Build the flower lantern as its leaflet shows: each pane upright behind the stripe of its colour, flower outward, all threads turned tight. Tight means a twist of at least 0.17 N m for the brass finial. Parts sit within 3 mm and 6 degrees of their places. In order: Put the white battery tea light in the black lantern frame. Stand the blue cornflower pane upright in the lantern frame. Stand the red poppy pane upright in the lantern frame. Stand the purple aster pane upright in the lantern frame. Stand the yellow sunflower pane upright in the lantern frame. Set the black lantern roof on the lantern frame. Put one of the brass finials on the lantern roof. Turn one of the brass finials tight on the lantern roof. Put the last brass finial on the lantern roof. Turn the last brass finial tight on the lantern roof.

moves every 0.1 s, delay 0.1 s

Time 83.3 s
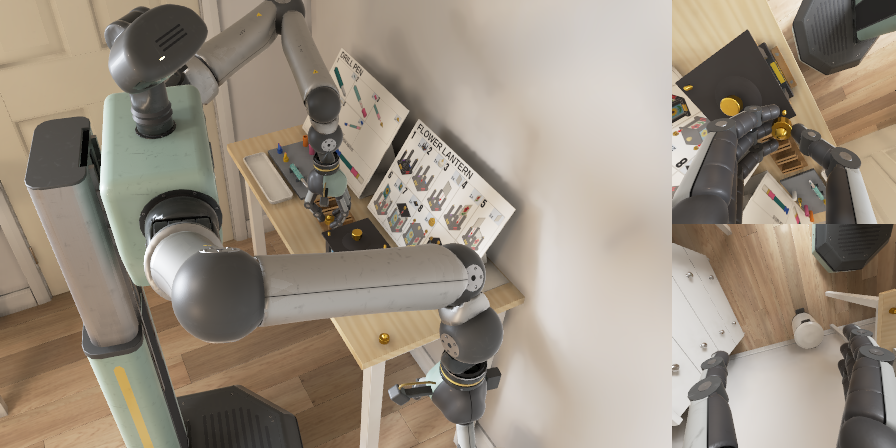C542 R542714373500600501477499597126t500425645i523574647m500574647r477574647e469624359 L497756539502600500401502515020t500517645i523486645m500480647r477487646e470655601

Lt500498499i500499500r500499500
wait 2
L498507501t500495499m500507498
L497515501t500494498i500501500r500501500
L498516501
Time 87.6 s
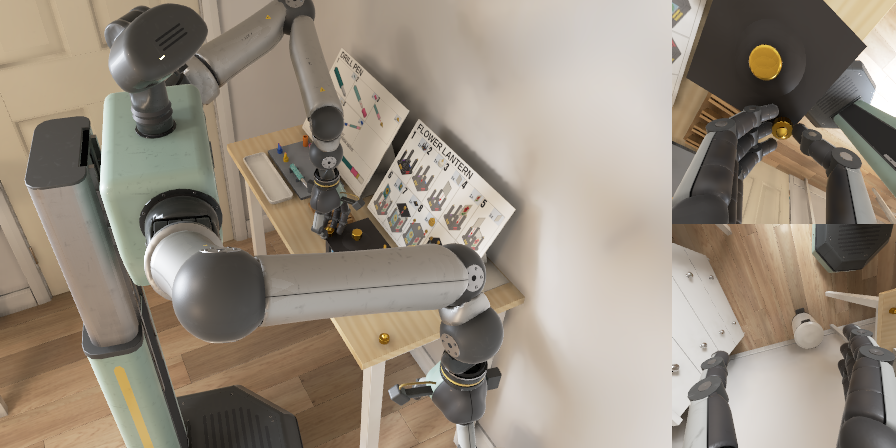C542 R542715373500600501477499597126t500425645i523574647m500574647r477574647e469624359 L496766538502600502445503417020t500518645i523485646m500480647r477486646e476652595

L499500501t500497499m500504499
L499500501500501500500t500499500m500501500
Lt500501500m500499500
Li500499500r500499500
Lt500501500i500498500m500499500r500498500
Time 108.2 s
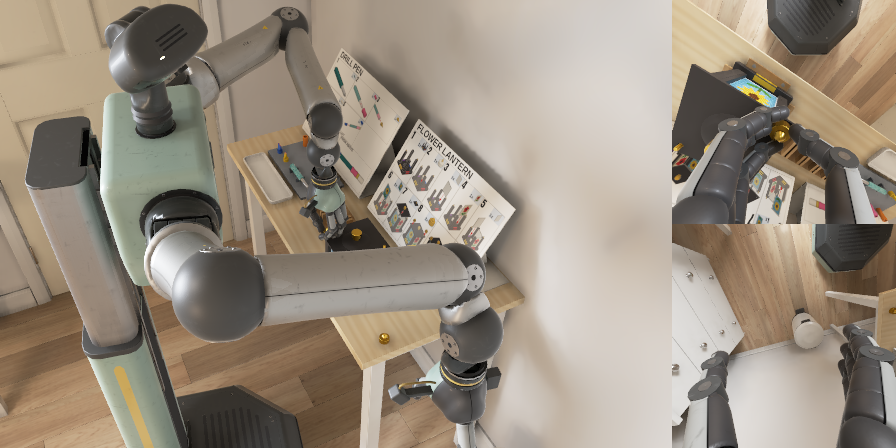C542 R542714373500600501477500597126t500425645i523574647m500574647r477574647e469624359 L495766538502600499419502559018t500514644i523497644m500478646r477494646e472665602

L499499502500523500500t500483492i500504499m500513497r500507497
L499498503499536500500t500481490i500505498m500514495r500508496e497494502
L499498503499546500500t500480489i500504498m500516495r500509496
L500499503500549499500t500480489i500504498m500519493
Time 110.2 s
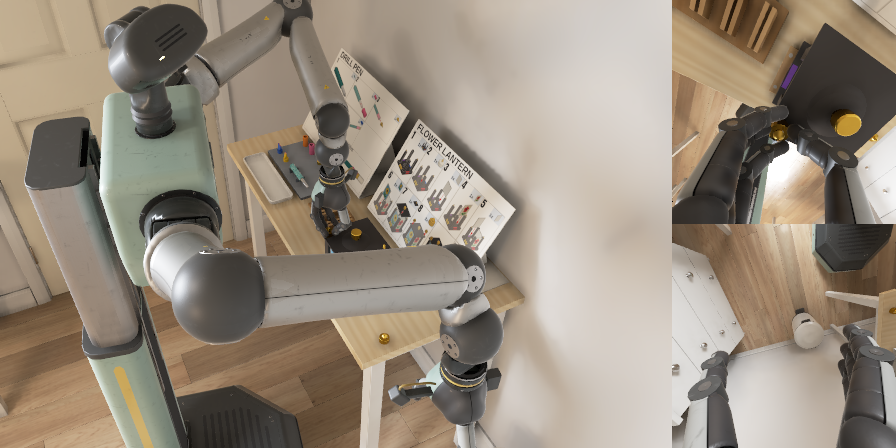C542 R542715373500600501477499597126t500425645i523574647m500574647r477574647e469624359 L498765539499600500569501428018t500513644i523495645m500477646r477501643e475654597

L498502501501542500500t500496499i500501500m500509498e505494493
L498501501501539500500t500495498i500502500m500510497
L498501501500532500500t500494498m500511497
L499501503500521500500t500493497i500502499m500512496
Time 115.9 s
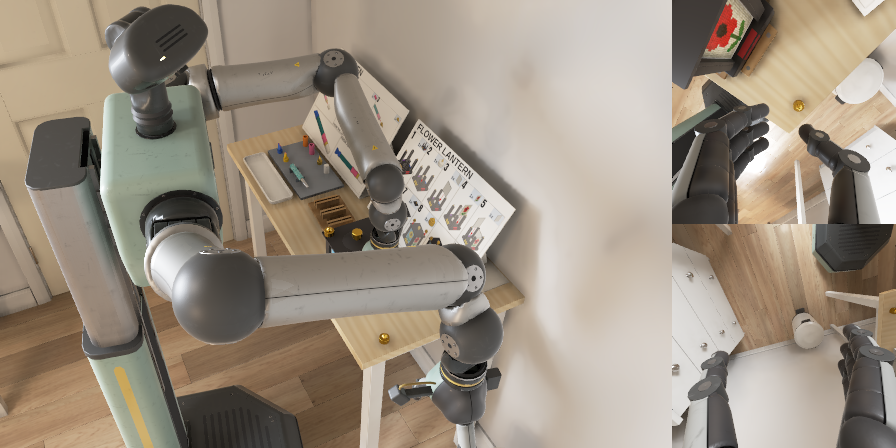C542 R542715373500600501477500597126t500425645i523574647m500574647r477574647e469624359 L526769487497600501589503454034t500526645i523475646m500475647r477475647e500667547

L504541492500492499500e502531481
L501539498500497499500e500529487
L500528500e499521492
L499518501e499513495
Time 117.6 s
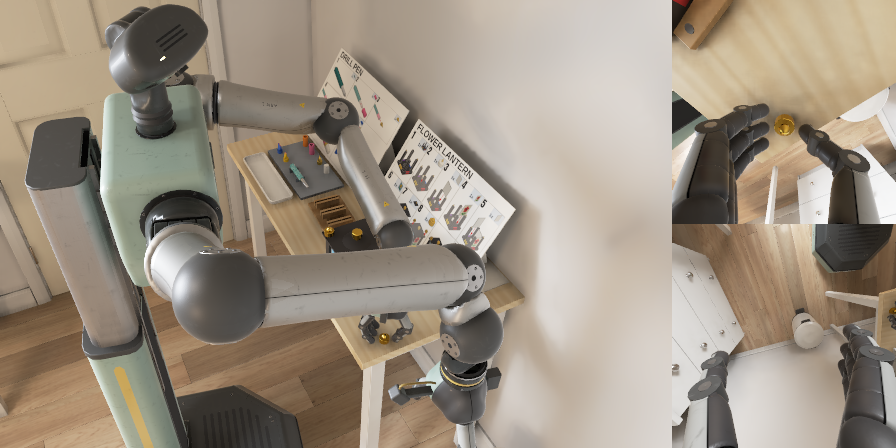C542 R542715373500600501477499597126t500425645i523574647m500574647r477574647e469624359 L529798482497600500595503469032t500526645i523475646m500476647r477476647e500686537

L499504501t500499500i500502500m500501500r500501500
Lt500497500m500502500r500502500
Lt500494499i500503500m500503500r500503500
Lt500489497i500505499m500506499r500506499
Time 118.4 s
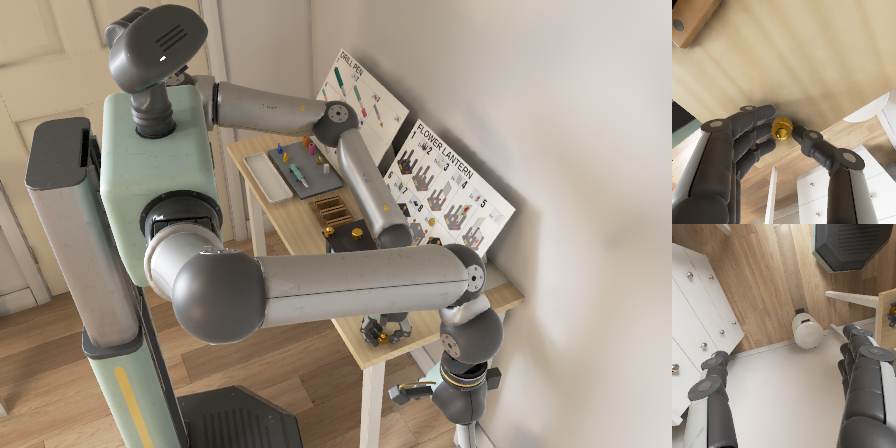C542 R542715373500600501477499597126t500425645i523574647m500574647r477574647e469624359 L529800482498600500595502469020t500517643i523483645m500479646r477485645e500688536

Lm500508498
Lt500492498i500502500m500509498
L498501501t500491498m500510498r500501500
L498497501
L498489501
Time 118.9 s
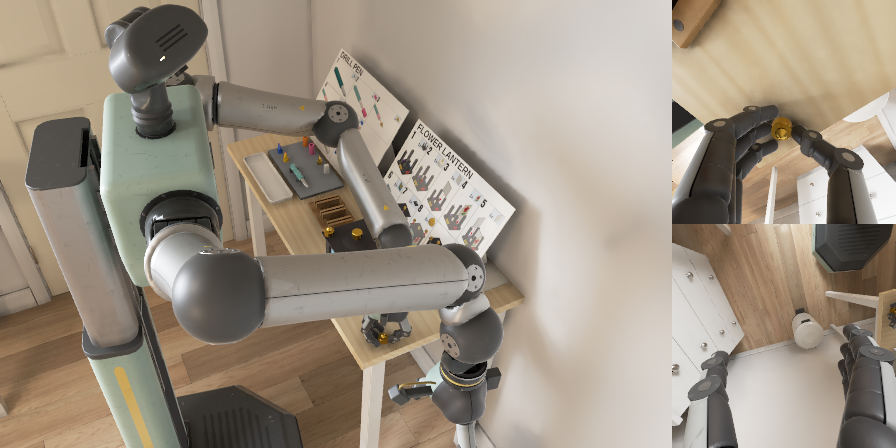C542 R542715373500600501477499597126t500425645i523574647m500574647r477574647e469624359 L530799482498600500595502469020t500517643i523486644m500479646r477487645e500688536

L499477502500496500500t500491497i500502500m500513497r500502500
L499464505500491500500
L499460510500479500500m500515496
L499464516501464500500
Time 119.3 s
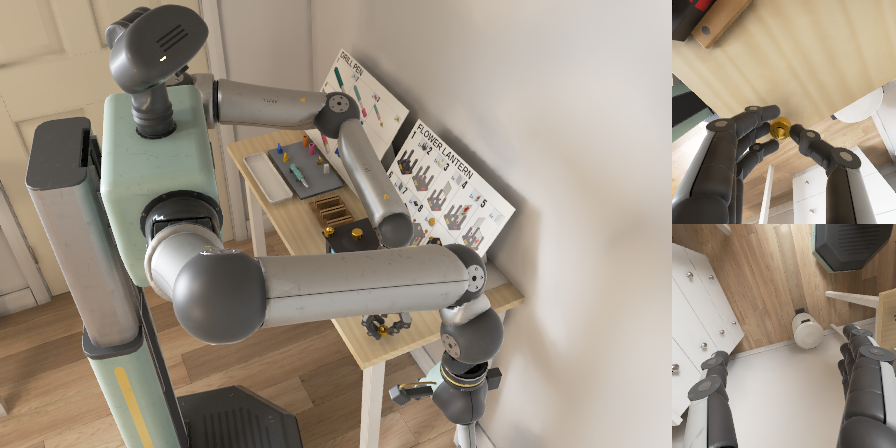C542 R542715373500600501477499597126t500425645i523574647m500574647r477574647e469624359 L529790483498600500597502475020t500515643i523487644m500478647r477489645e500683540

L499472521501454500500e499485522
L499480523501450499500t500493498e499482520
L500482524501449499500e498484521
L499483523501449500500t500494498m500514496e497485519
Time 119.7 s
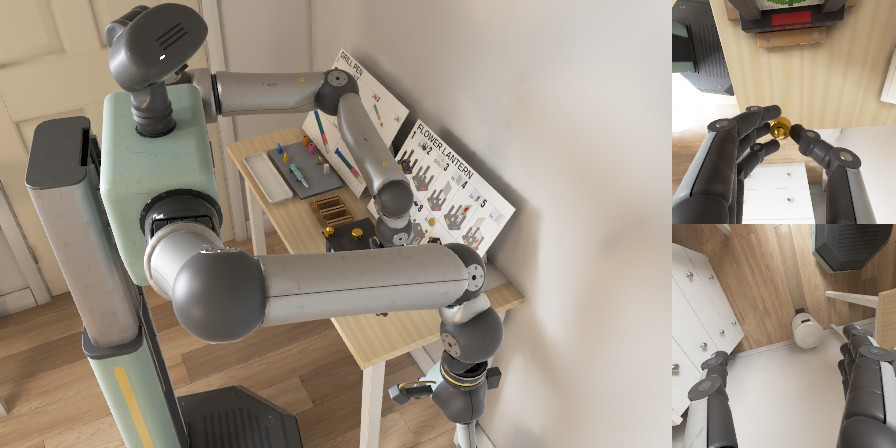C542 R542714373500600501477499597126t500425645i523574647m500574647r477574647e469624359 L529779490499600500596501528020t500515643i523488644m500478647r477489645e500676551

L499483523500449500500m500513497e495486519
L499484523500449500500t500494498i500499501m500511497r500499501e495485517
L499483523500448500500t500495499e494488519
L499482523500448500500t500496499i500499501m500510497e493487519
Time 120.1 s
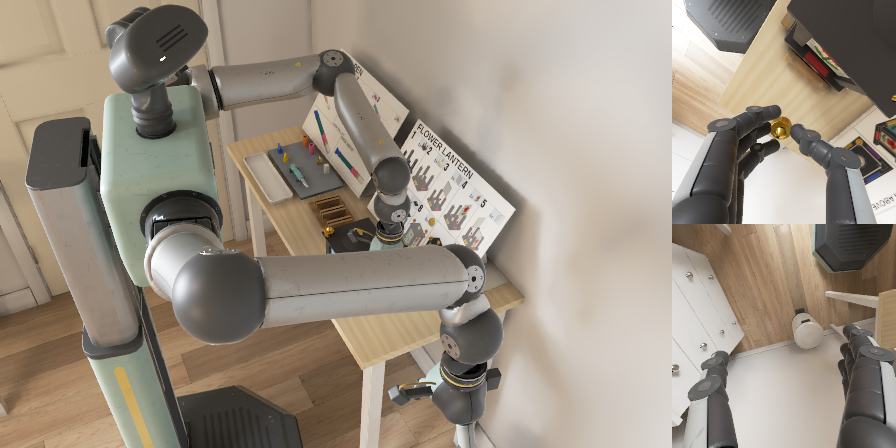C542 R542715373500600501477499597126t500425645i523574647m500574647r477574647e469624359 L530772499500600500550500587020t500516644i523488644m500478648r477489645e498669560

L498484524500448500500t500496499i500499500r500499500e493486516
L500483523500449500500t500497499i500498500m500509497r500498500e493486515
L499483523500449500500t500498499m500508497e492487516
L499483524500448500500i500498501m500507498e491488517
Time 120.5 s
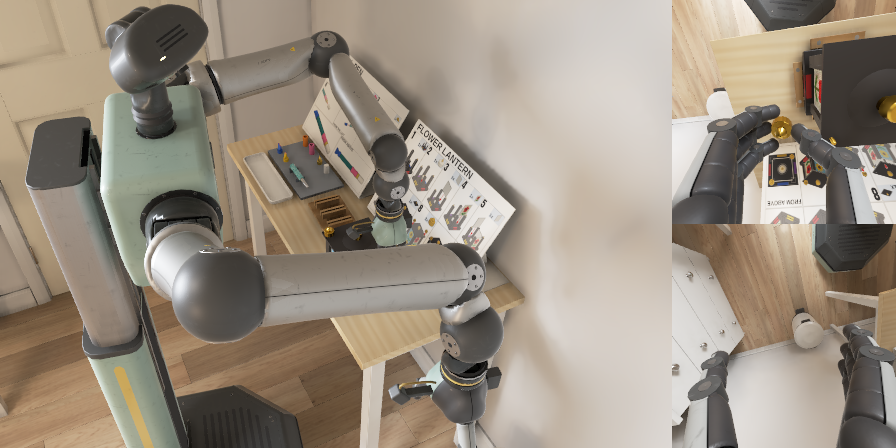C542 R542714373500600501477499597126t500425645i523574647m500574647r477574647e469624359 L530765509501600500476501597021t500517645i523486645m500479648r477488645e494663569

L499483523500449499500t500497499m500509498e490487517
L499483524500448499500t500493498i500501500m500510497r500501500e489486517
L499484522499451500500t500492497i500502499r500502500e490491516
L499486520499455500500e491498516
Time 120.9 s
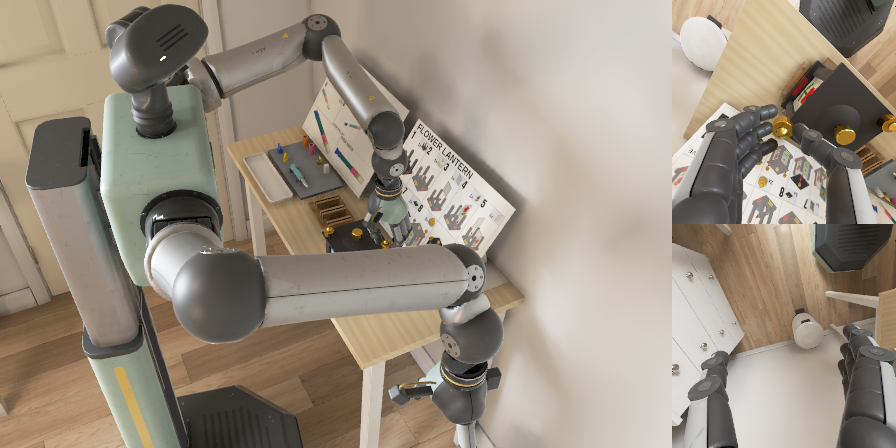C542 R542715373500600501477499597126t500425645i523574647m500574647r477574647e469624359 L530757520502600500410502544021t500518645i523484646m500480647r477486645e490657577

L499493515499466500500e494503512
L499503509500482500500t500494498m500509497
L499507503500493500500
L499505501m500510497r500499500
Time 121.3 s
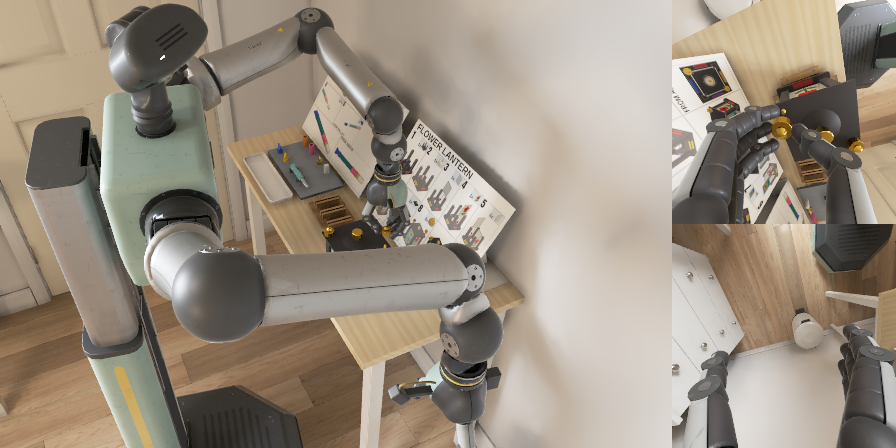C542 R542714373500600501477499597126t500425645i523574647m500574647r477574647e469624359 L530754527502600500400502496020t500517644i523486645m500479647r477488645e487657582

L499502500
Lt500495498
hold
hold
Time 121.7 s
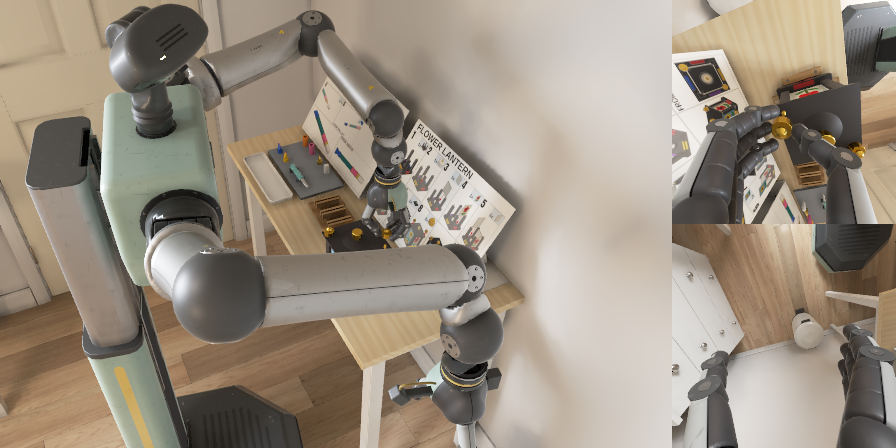C542 R542715373500600501477499597126t500425645i523574647m500574647r477574647e469624359 L530756527502600500400502494020t500517644i523486645m500479647r477487645e487659582

Lt500494498
Lt500493498r500501500
hold
Lm500511497
hold
L498503501t500495498m500509497
L498511502r500499500
L499515502t500496499i500499501
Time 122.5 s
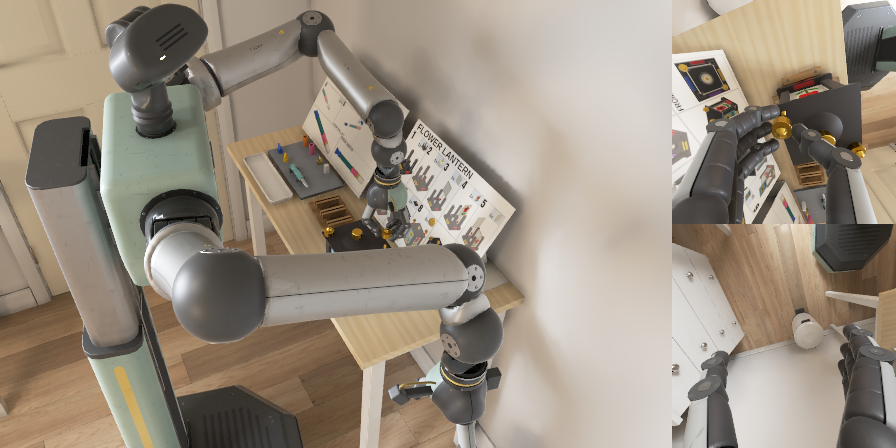C542 R542715373500600501477499597126t500425645i523574647m500574647r477574647e469624359 L530756527502600500400502494020t500517644i523486645m500479648r477488645e487659582

L499513501
L499509501
L498507501
L499505501
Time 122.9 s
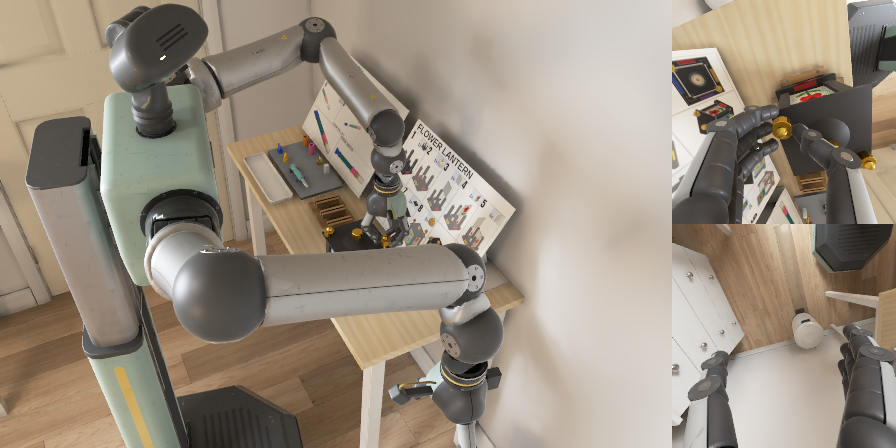C542 R542715373500600501477499597126t500425645i523574647m500574647r477574647e469624359 L530763527502600500400502494021t500518645i523485646m500480647r477487645e488663582

L499507501m500508498
L499506501m500507498r500499500
hold
Lt500496499m500508498
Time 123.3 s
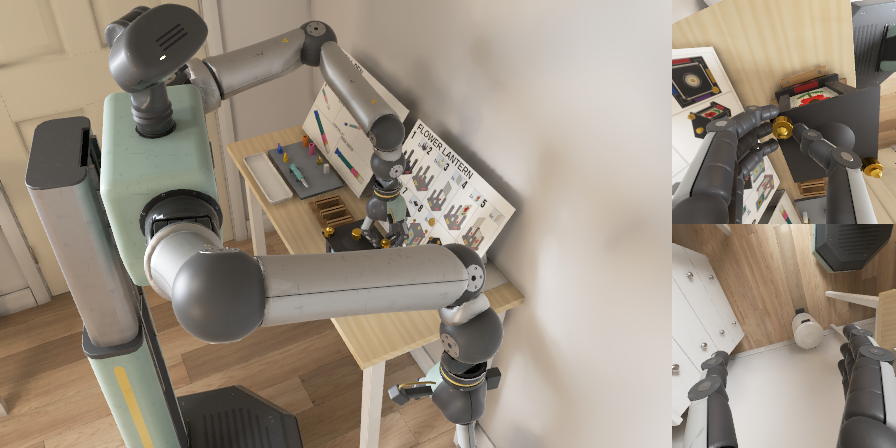C542 R542715373500600501477499597126t500425645i523574647m500574647r477574647e469624359 L530766527502600500400502494021t500518645i523485646m500480647r477487645e489665582

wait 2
Lt500495498
L499500501500502499500
L499500501500513499500
L499500501500528500500e501492496
L499500501500543500500t500494498
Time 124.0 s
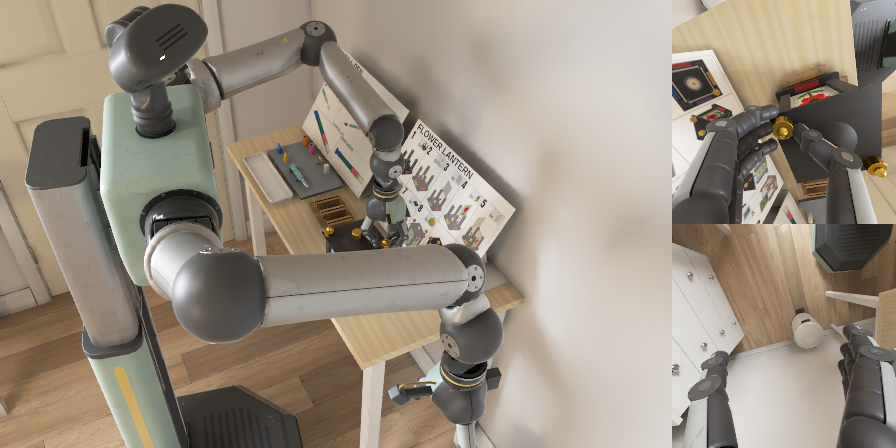C542 R542715373500600501477499597126t500425645i523574647m500574647r477574647e469624359 L530766527503600500400503502021t500519645i523485646m500480647r477486646e488664582

L499500502500553500500i500501500r500501500
L500500502500559500500t500493498e501487494
L500499501500560500500
L500500501500560500500t500494498e503486489
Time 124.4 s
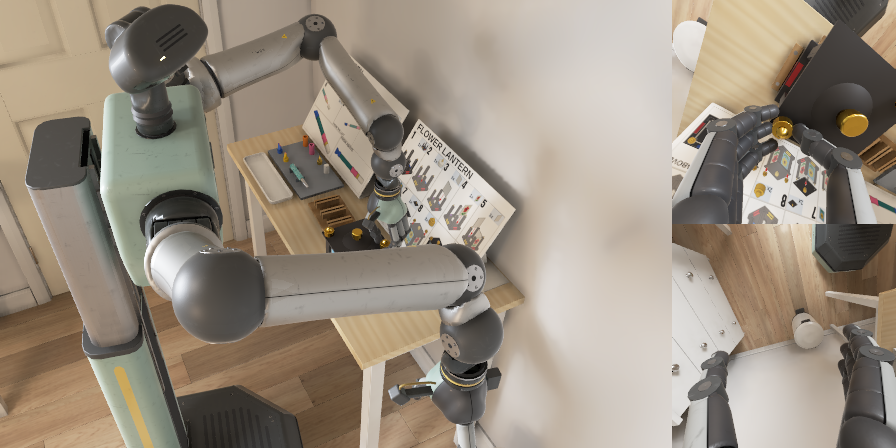C542 R542714373500600501477499597126t500425645i523574647m500574647r477574647e469624359 L531766528502600498428502569020t500518645i523485646m500480647r477487646e488659580

L500500501500559500500
L500499500500561499500t500495499i500499500m500507498r500499500
L500500500500560499500t500496499e503486485
L500500500500559500500
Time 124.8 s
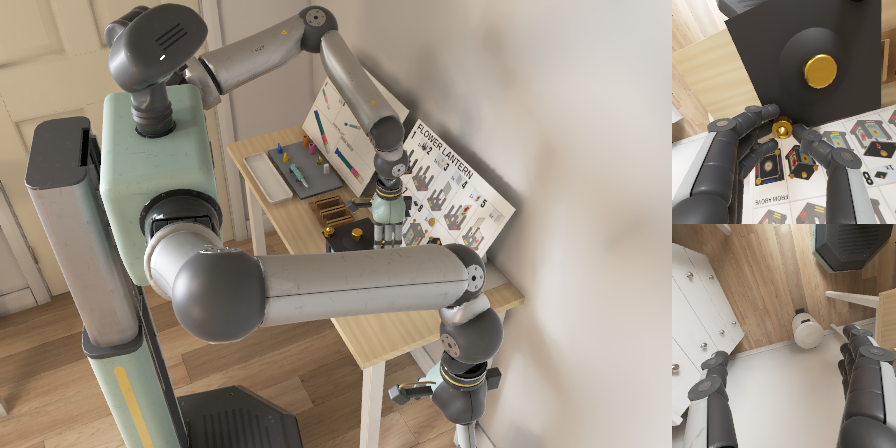C542 R542715373500600501477499597126t500425645i523574647m500574647r477574647e469624359 L531766528500600498498502600020t500518645i523486646m500480647r477487645e489653576

L500500500500559500500
L499500500500558500500
L499499500500558500500e503495489
L499500499500559499500e503502495
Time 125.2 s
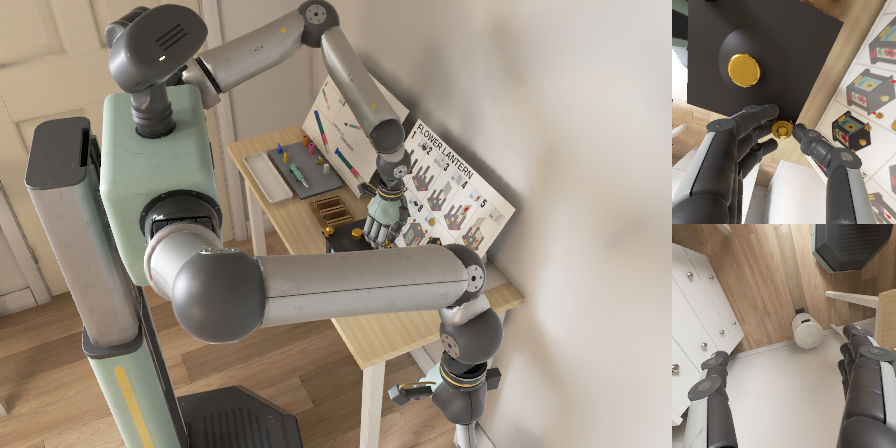C542 R542715373500600501477499597126t500425645i523574647m500574647r477574647e469624359 L531766527498600499582502557021t500518645i523485646m500480647r477486646e490647570

L499500499500560499500e502507501
L498500500500560500500e502506500
L498500500500560500500e502503497
L498500499500560500500e502502497
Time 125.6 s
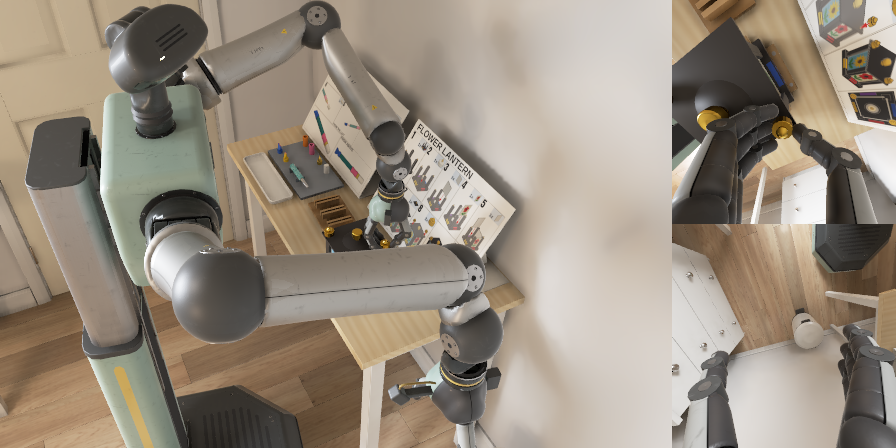C542 R542715373500600501477499597126t500425645i523574647m500574647r477574647e469624359 L531766527498600501596502472021t500518645i523485646m500480647r477486646e490648570

L498500500500560499500e501501499
L498500500500560499500e500499499
L498500500500559500500
L497500501500560500500e500496496
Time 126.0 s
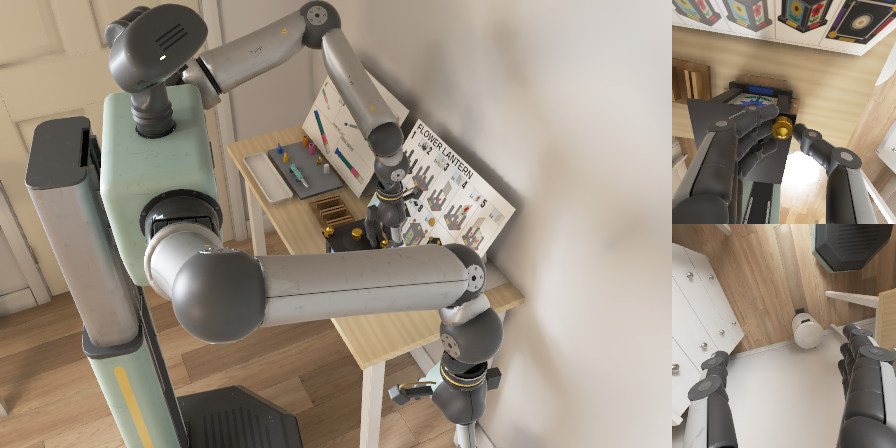C542 R542715373500600501477499597126t500425645i523574647m500574647r477574647e469624359 L531766526500600502539502408021t500518645i523485646m500480647r477486646e490648569

L497499501500559500500e499497500
L498500501500552500500e500503504
L498500501500540500500e500510509
L498499501500524500500
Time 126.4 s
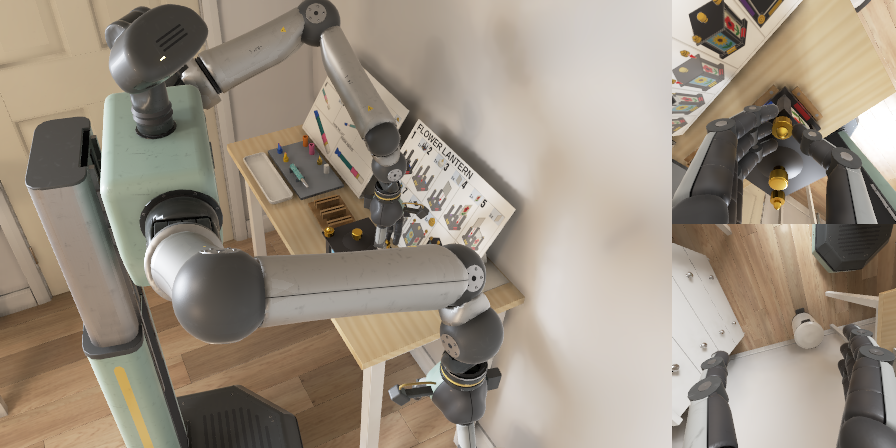C542 R542715373500600501477499597126t500425645i523574647m500574647r477574647e469624359 L531766527502600502457503410021t500518645i523485646m500480647r477486646e490646569

L499500501t500496499m500506499
Lt500499500m500502500
Lt500501500m500499500
Li500499500r500499500
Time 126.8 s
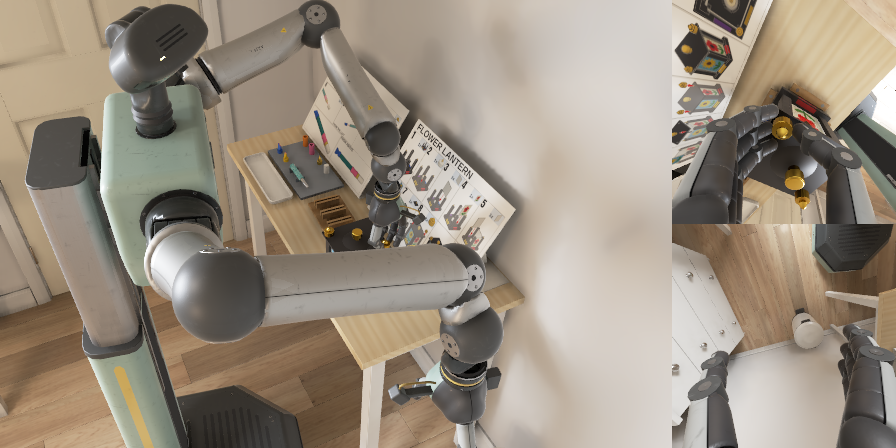C542 R542715373500600501477499597126t500425645i523574647m500574647r477574647e469624359 L530766527502600502439503421021t500518645i523485646m500479648r477486646e490648571

Lt500501500i500498500m500499500r500498500
Lt500501500m500499500
Lt500503500i500497500m500497500r500497500
Lt500506499i500494500m500495499r500493500
Lm500498499
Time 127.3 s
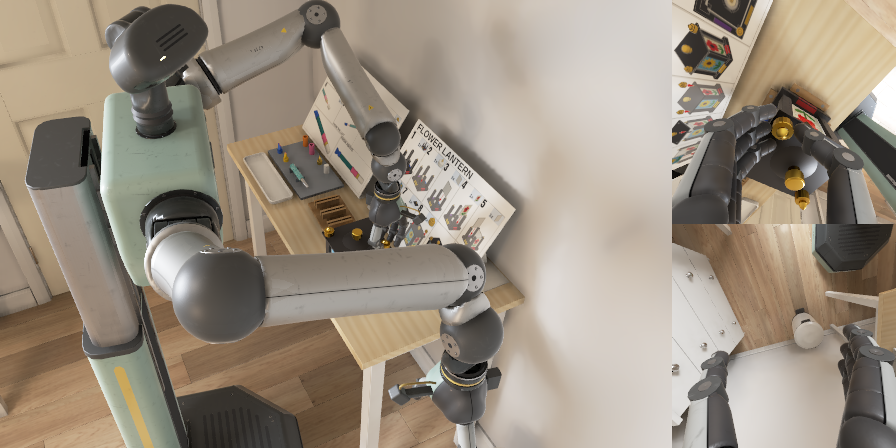C542 R542715373500600501477499597126t500425645i523574647m500574647r477574647e469624359 L531766527502600502439503420027t500521645i523482646m500477648r477484646e490648571

Lr500494501
Lt500501500i500498501m500501500
Lm500501500
Li500499500
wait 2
L499497501499487500500
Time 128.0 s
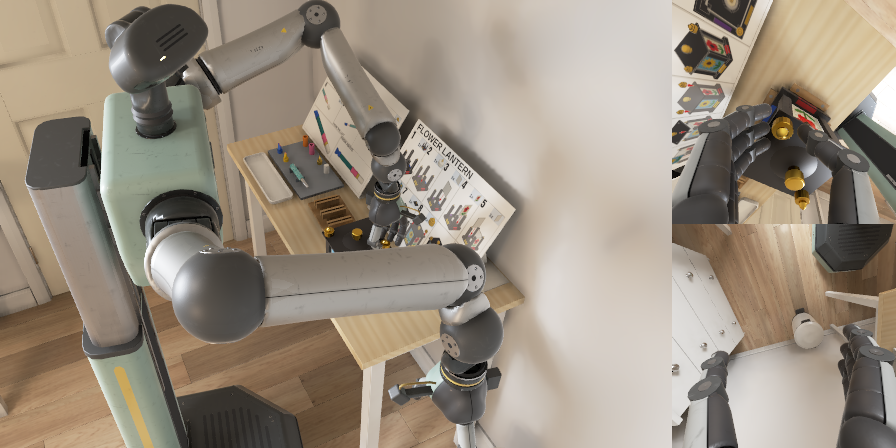C542 R542715373500600501477499597126t500425645i523574647m500574647r477574647e469624359 L531766527502600502439503420031t500525645i523477646m500476647r477477646e490648571

L499496502499471500500
L500496502500456500500
L500496501500447500500
L499496500500442500500
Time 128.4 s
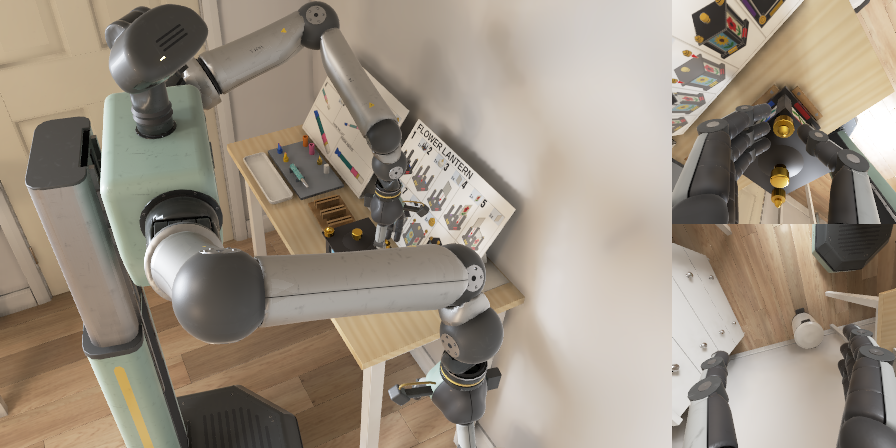C542 R542714373500600501477499597126t500425645i523574647m500574647r477574647e469624359 L531765527501600502474502403031t500525645i523477646m500476647r477477646e490650573

L500496501500441500500
L500497501500441500500
L499499501500441500500
L499500501500440500500
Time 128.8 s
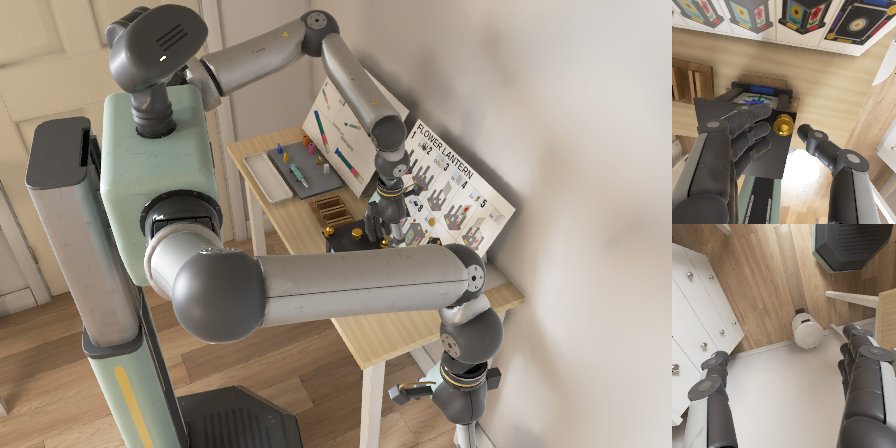C542 R542715373500600501477499597126t500425645i523574647m500574647r477574647e469624359 L531763527500600502558502418031t500525645i523477646m500476647r477477646e490657577

L499500501500441500500e500513505
L499499501500440500500
L499499501500440500500e500504501
L499499501500441500500e499503503
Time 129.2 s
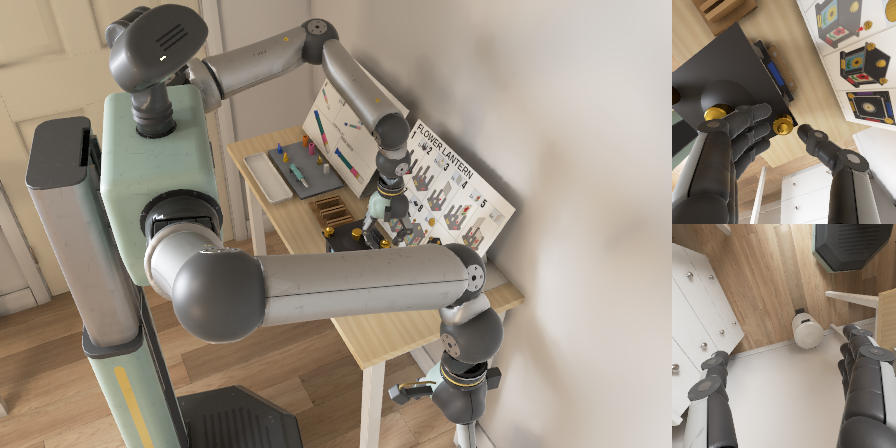C542 R542714373500600501477499597126t500425645i523574647m500574647r477574647e469624359 L531763527499600501599501483031t500525645i523477646m500476647r477477646e489663580

L498499501500441500500e499507504
L498500502500440500500e499503503
L498500502500440500500e499501502
L499499501500440500500
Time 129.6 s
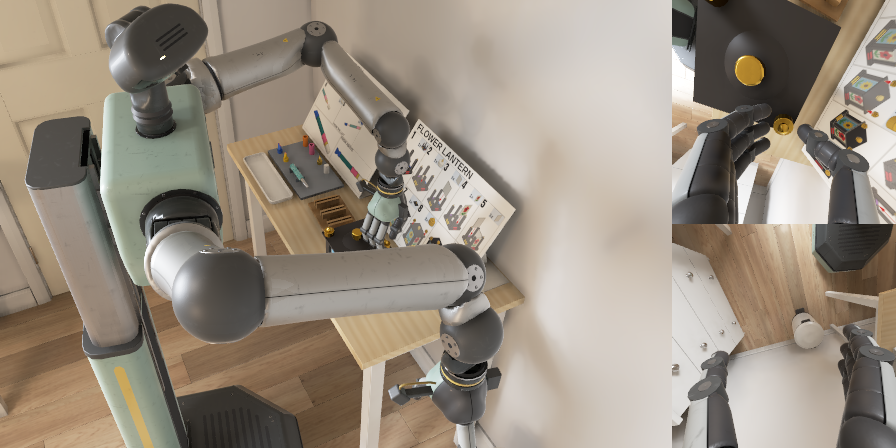C542 R542714373500600501477499597126t500425645i523574647m500574647r477574647e469624359 L531764527499600499567501574031t500525645i523477646m500476647r477477646e489664581

L498499500499440500500e499502502
L498500500500441500500
L498501500500441500500e501505499
L498503501500439500500e501503499
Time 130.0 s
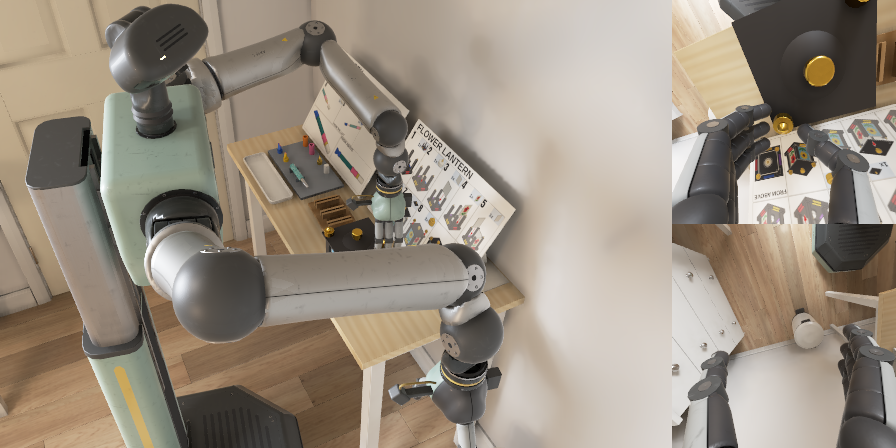C542 R542714373500600501477500597126t500425645i523574647m500574647r477574647e469624359 L531763527501600499485502599031t500525645i523477646m500476647r477477646e488665582

L498503501500439500500t500499500i500501500m500502500r500501500e501504499
L498503500500441500500t500496500i500504500m500506500r500505500e501500499
L499502500500442499500e501502499
L499500499500451499500t500496500i500504500m500506500r500505500
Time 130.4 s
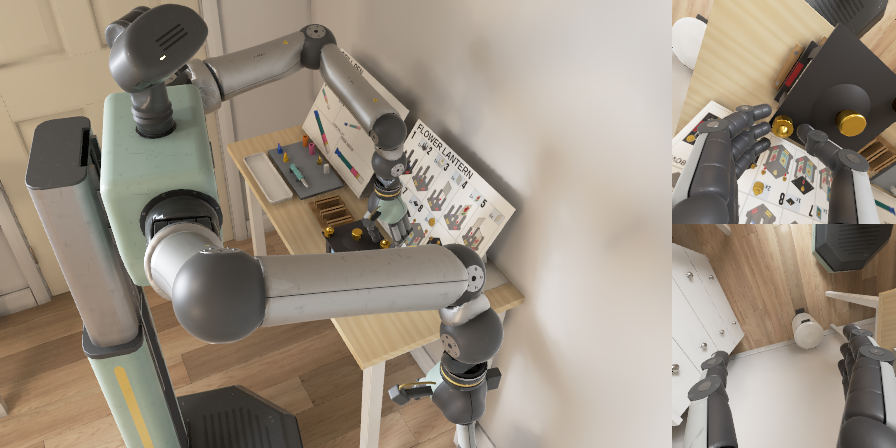C542 R542715373500600501477499597126t500425645i523574647m500574647r477574647e469624359 L530765527501600499419501559030t500525645i523477646m500477647r477477646e488666582

L498501500499461500500t500496500i500504500r500504500
L499499501500478500500t500499500i500499500m500502499r500501500
L499499501500495500500t500495498i500501499m500504498r500501499
L498500501500512500500t500490496i500503498m500507497r500504498
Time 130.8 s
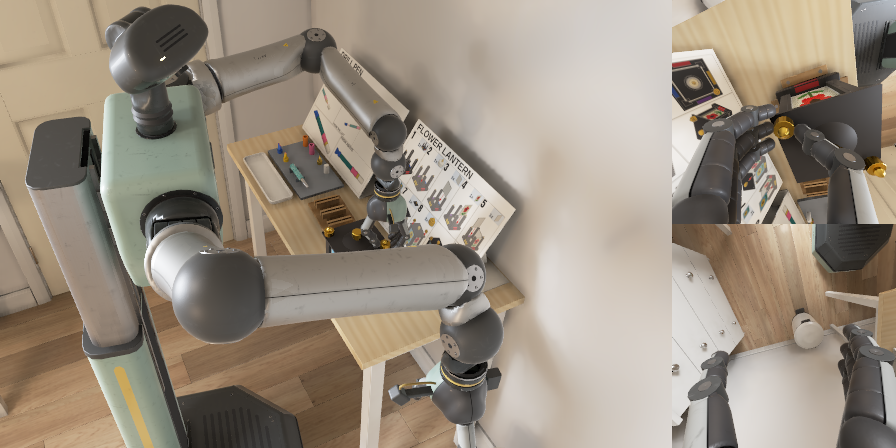C542 R542715373500600501477499597126t500425645i523574647m500574647r477574647e469624359 L531765527502600500400502495022t500521645i523482646m500481647r477483646e488669583

L498500501500528500500t500487495i500506498m500508497r500505498
L499500501500543500500t500489496
L500499501500554500500m500510497r500503499
L500499501500560500500i500502500m500511497r500502500e501487496
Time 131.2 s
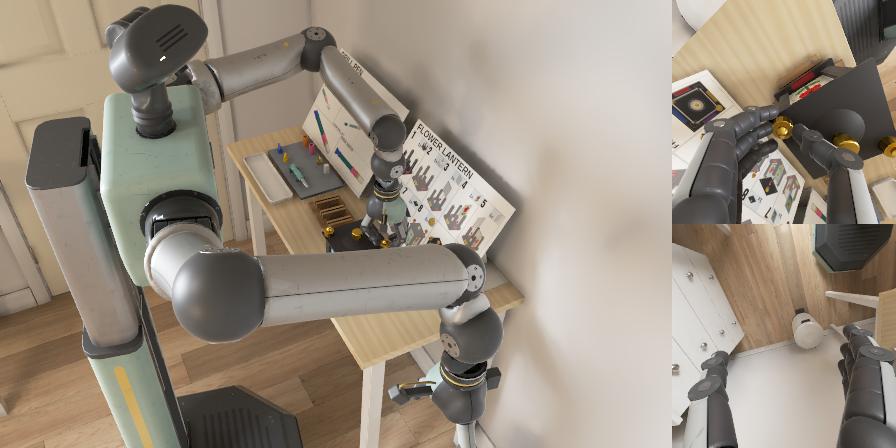C542 R542714373500600501477499597126t500425645i523574647m500574647r477574647e469624359 L530766527502600500405502531019t500517643i523486644m500480647r477487645e488668583

L500499500500561500500i500502500r500502500
L500499500500560500500t500490497
L500499500499559500500m500512497e502487493
L499499501500560500500r500501500
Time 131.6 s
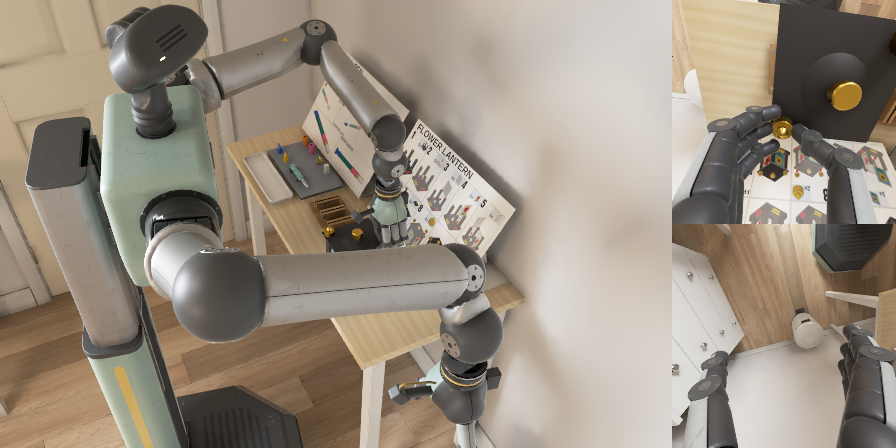C542 R542715373500600501477499597126t500425645i523574647m500574647r477574647e469624359 L531766527501600499455501589019t500517643i523488644m500481647r477489644e489663581

L499499501500561499500i500501500
L499499500500560500500m500513496e502486490
L499499500500560500500t500492497
L498499500500560500500t500493498i500499501m500510497r500499501
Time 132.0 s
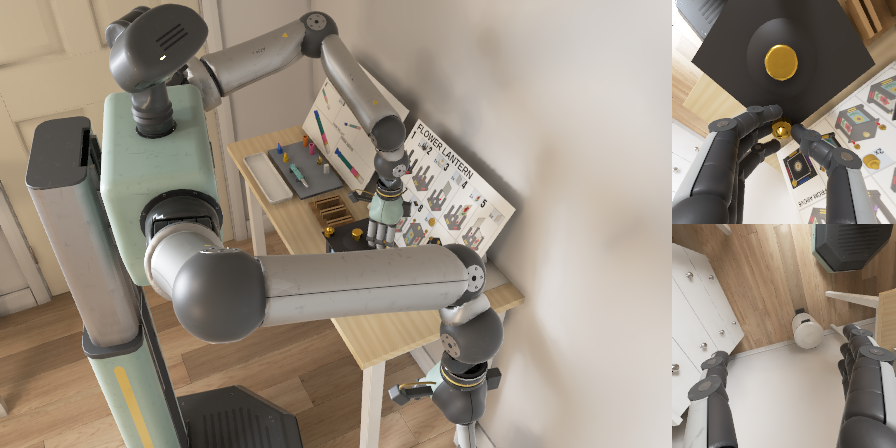C542 R542715373500600501477499597126t500425645i523574647m500574647r477574647e469624359 L531766527500600499551501586019t500517644i523489644m500480647r477490644e489657578

L498499500500560500500t500494498e503484485
L498500501500560500500t500495499i500498501
L498499501500559500500m500509497r500499500
L498499500500560500500t500496499i500498500m500508498r500498500
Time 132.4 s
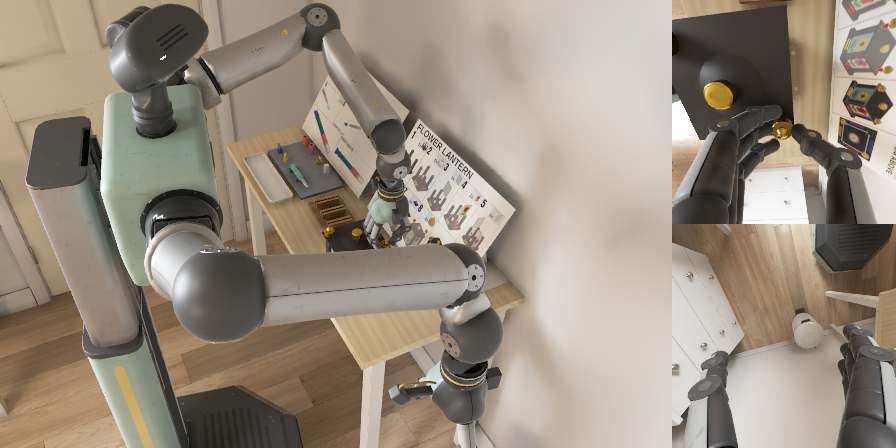C542 R542714373500600501477500597126t500425645i523574647m500574647r477574647e469624359 L531766527498600500599502514019t500517644i523488645m500480647r477489645e490650572

L498499500500559499500t500496499m500507498e501496494
L498499501500560499500t500497499i500498500e501502499
L498499501500560500500r500499501e501502499
L498499501500560500500m500507498e501499497
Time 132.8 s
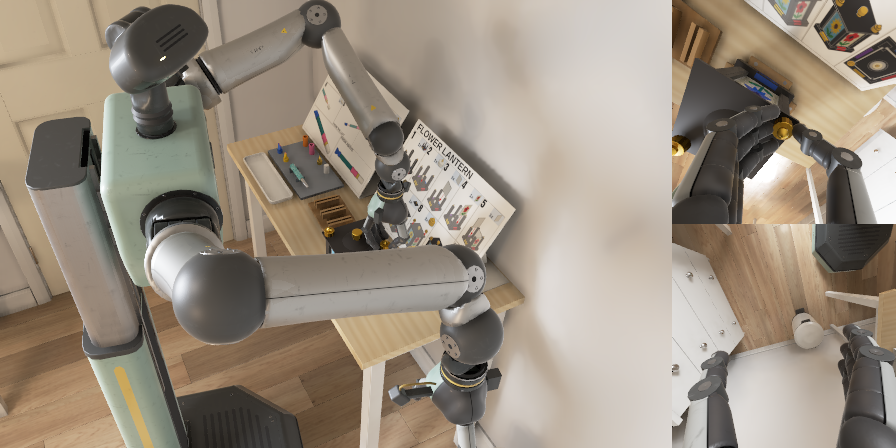C542 R542715373500600501477499597126t500425645i523574647m500574647r477574647e469624359 L531766527500600501574501432020t500519645i523486645m500481647r477487645e490647569

L498499501500560500500t500494498m500507498e500498498
L498499501500559500500i500501500m500507498r500501499e500497497
L498500502500557500500e500499499
L498499502500549500500e500505505
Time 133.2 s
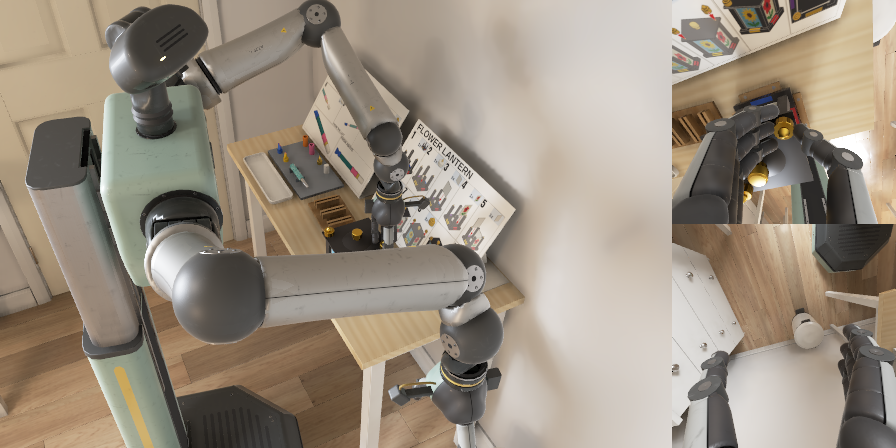C542 R542715373500600501477499597126t500425645i523574647m500574647r477574647e469624359 L531766527500600502493502400020t500519645i523485645m500482647r477487646e490646569

L498499502500539500500t500493498e500512510
L498499501500523499500
Lt500494498m500506498
L499499501500501500500t500498499m500502499
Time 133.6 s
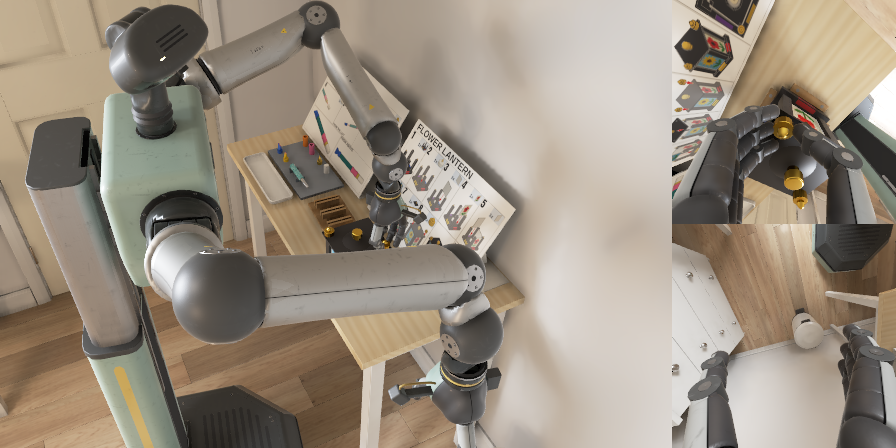C542 R542715373500600501477499597126t500425645i523574647m500574647r477574647e469624359 L531766527502600501440502420020t500519645i523486645m500482647r477488645e490649572

Lt500501500m500500499
Li500499500m500499500r500499500
Lt500501500i500498500r500498500
Lt500502500m500499500
Lt500503500i500496500m500498500r500497500
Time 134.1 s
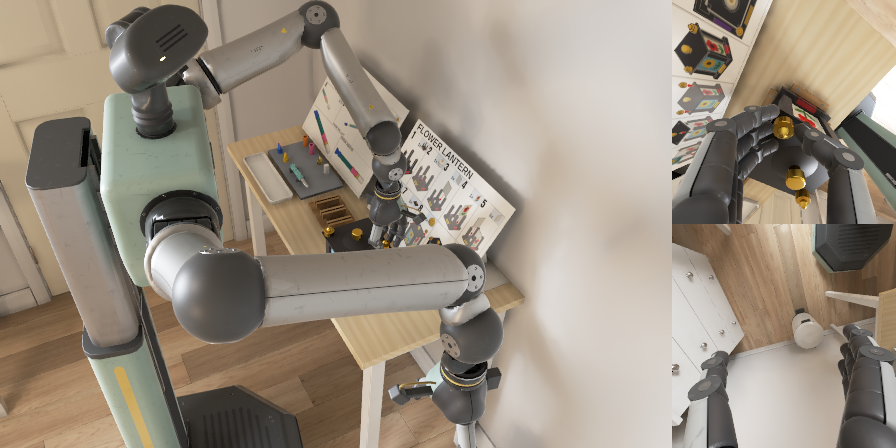C542 R542715373500600501477499597126t500425645i523574647m500574647r477574647e469624359 L531766527501600501439502421023t500521645i523485645m500480647r477487645e490649571

Lt500506500i500494501m500495500r500493501
Lt500505500i500494501m500496500r500492501
Lt500502500i500495501m500498499r500493501
hold
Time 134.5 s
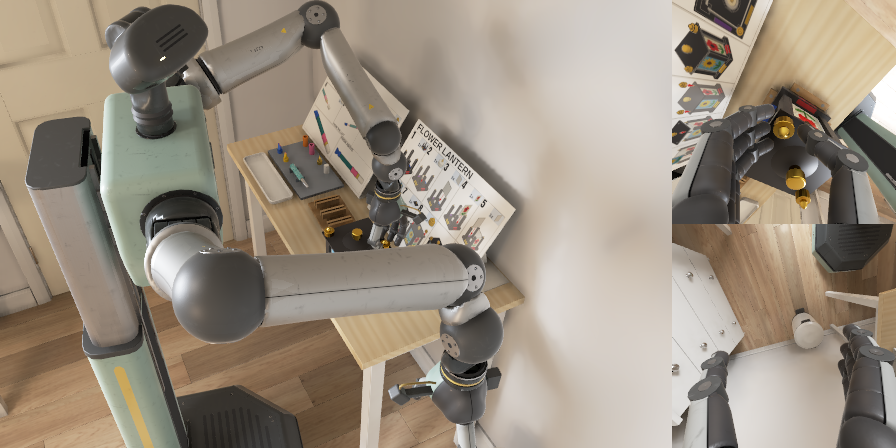C542 R542715373500600501477499597126t500425645i523574647m500574647r477574647e469624359 L531766527501600501439502421031t500525645i523480646m500476647r477481646e490648571

hold
Li500499500
Li500499500r500499500
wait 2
L499498501500486500500
L499497500500471500500
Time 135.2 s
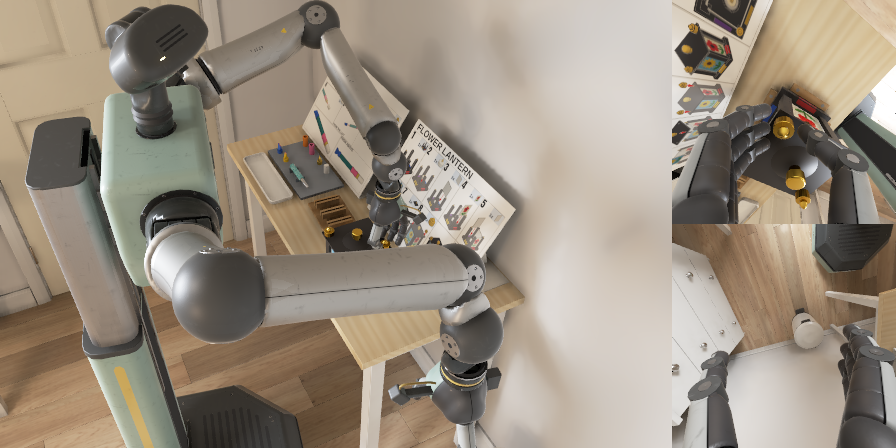C542 R542715373500600501477499597126t500425645i523574647m500574647r477574647e469624359 L531766527501600502441502419031t500525645i523477646m500476646r477477646e490648571

L499497500500457500500
L499496501500446500500
L500496501500442500500
L500496501500440500500
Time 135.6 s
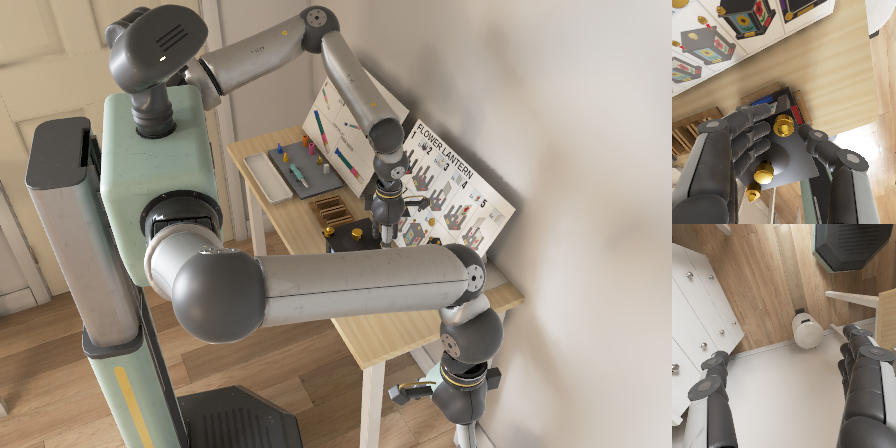C542 R542715373500600501477499597126t500425645i523574647m500574647r477574647e469624359 L531764527500600502506502400031t500525645i523477646m500476646r477477646e490653574

L499497500500440500500
L499499501500440500500
L499500501500440500500
L499499501500440500500e500514505
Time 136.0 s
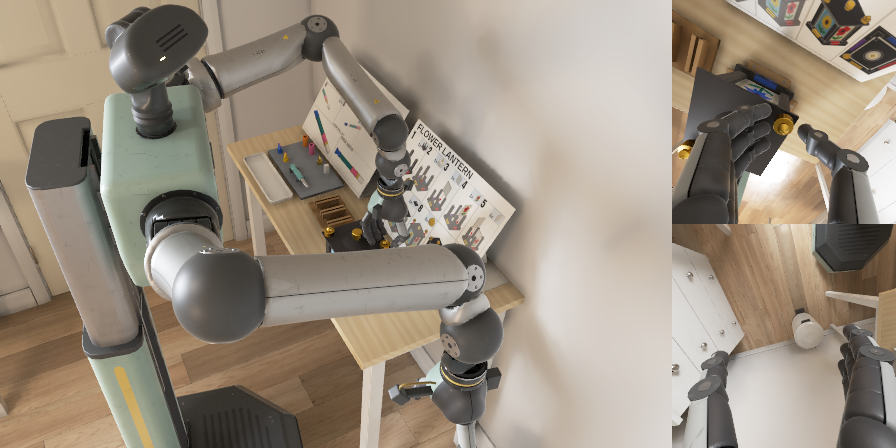C542 R542715373500600501477499597126t500425645i523574647m500574647r477574647e469624359 L531764527499600501582502442031t500525645i523477646m500476646r477477646e490659578

L499499501500441500500e500506502
L499500501500440500500e500500500
L499499501500439500500
L499499501500440500500e499504503
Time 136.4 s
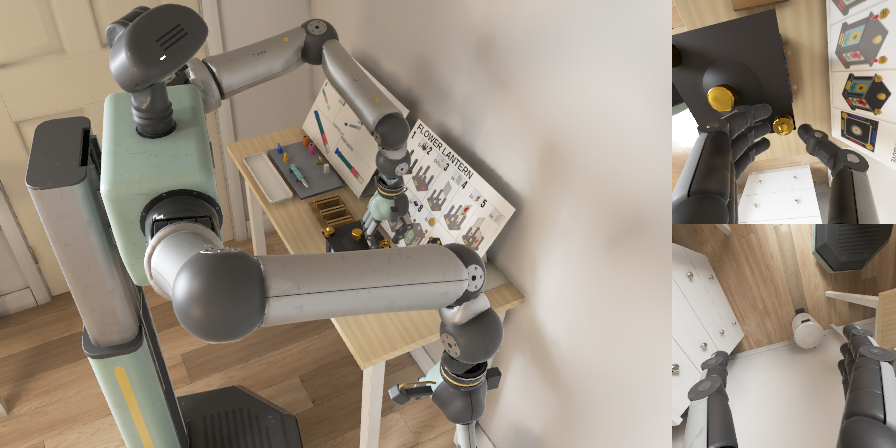C542 R542715373500600501477499597126t500425645i523574647m500574647r477574647e469624359 L531764527499600500596501527031t500525645i523477646m500476646r477477646e489662580

L498500502500440500500e499502502
L498499502500439500500
L498499501500439500500e499503503
L498500501500440500500e500502501
